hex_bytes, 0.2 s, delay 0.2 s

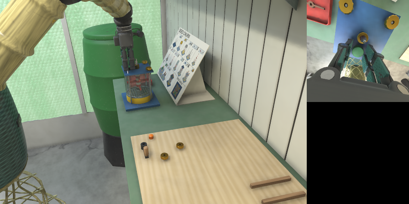R -135 364 1050, 0 100 0, 23 0 -97, 35. Base. Camera 555, -3 47 88, 100 6 0

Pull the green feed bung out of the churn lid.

800800800800800800FF9800800800
